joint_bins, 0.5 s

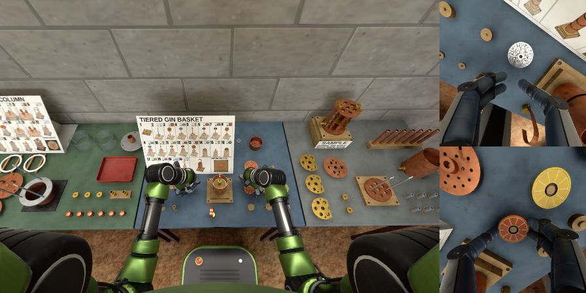R joints -6 -12 102 27 -60 133, 427 -139 24, -1 -1 -100, -70 -71 1, 45, tips 0 -31 146, 12 31 147, -12 30 147. L joints -5 -14 114 33 -79 120, 398 136 84, 0 2 -100, 43 -90 -2, 19, tips 0 18 146, 12 -18 147, -12 -18 147. Torso joints 741. Base. Head 0 58. Camera 101 0 912, 53 0 -85, 0 -100 0

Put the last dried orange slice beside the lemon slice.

124 124 164 123 97 139 61 128 128 128 128 127 128 128 127 128 128 128 128 128 128 128 39 128 128 128 128 128 128 128 128 128 128 128 128 128 128 128
